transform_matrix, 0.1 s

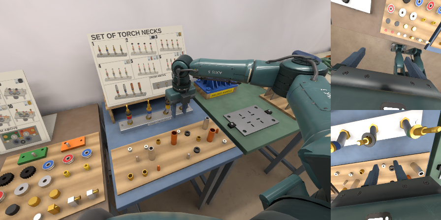R 508 -277 897, 1 0 -100, 5 -100 0, 41. L 314 364 1067, 0 0 -100, 0 -100 0, 110. Base. Head -24 41. Camera 106 -34 1314, 69 -31 -65, -41 -91 0
right matrix: 0.999 0.050 0.006 0.508 0.050 -0.999 -0.004 -0.277 0.006 0.005 -1.000 0.897; gripper: 0.041
left matrix: 1.000 -0.001 -0.001 0.314 -0.001 -1.000 0.000 0.364 -0.001 0.000 -1.000 1.067; gripper: 0.110
base: 0.000 0.000 0.000
head: -0.419 0.714

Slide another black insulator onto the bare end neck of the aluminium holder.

right matrix: 0.993 0.119 -0.002 0.472 0.119 -0.993 0.000 -0.287 -0.002 0.000 -1.000 0.867; gripper: 0.043
left matrix: 1.000 0.000 -0.001 0.314 0.000 -1.000 0.000 0.364 -0.001 0.000 -1.000 1.067
